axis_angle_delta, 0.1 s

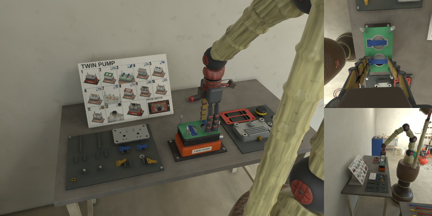R 487 114 936, 0 0 -100, 99 11 0, 65. Base. Camera -275 417 1582, 80 -12 -59, -15 -99 0

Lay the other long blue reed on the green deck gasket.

position: -0.1 -0.1 -0.5; gripper: 6.0
base: 0.0 0.0 0.0
